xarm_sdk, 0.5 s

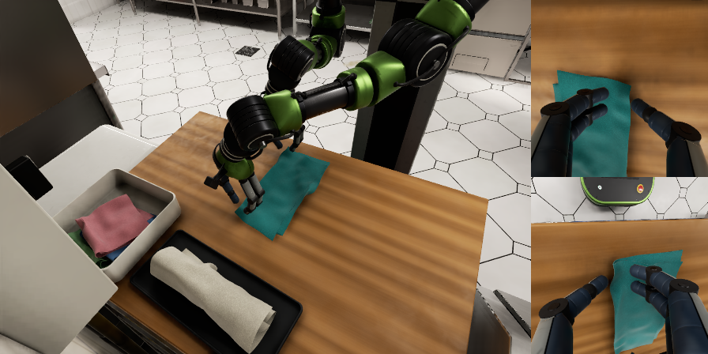R 382 -196 38, 9 26 -96, -7 97 25, 27, tips 0 -23 146, 12 21 146, -12 21 147. L 608 -194 39, 9 10 -99, -12 -99 -11, 28, tips 0 23 145, 12 -22 147, -12 -22 147. Base. Camera 961 115 600, -57 -39 -72, -49 87 -7
right.set_servo_cartesian([381.9, -195.9, 37.8, 165.2, 5.8, -177.7])
right.set_gripper_position(182)
right.move_thumb(0.0, -23.0, 145.7)
right.move_index(11.5, 21.1, 146.3)
right.move_middle(-11.5, 21.0, 146.7)
left.set_servo_cartesian([607.7, -194.3, 39.2, -173.6, -4.5, -7.6])
left.set_gripper_position(190)
left.move_thumb(0.0, 23.3, 145.3)
left.move_index(11.5, -21.7, 146.8)
left.move_middle(-11.5, -22.1, 146.7)
base.move(0.0, 0.0, 0.0)

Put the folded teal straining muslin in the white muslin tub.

right.set_servo_cartesian([402.0, -200.4, 84.9, 171.3, 10.4, -160.9])
right.set_gripper_position(241)
right.move_thumb(0.0, -26.5, 145.7)
right.move_index(11.5, 25.7, 146.3)
right.move_middle(-11.5, 25.3, 146.6)
left.set_servo_cartesian([587.6, -164.0, 86.0, -177.4, -3.9, 0.2])
left.set_gripper_position(242)
left.move_thumb(0.0, 26.5, 145.3)
left.move_index(11.5, -25.1, 146.8)
left.move_middle(-11.5, -26.2, 146.7)
base.move(0.0, -0.1, 0.0)
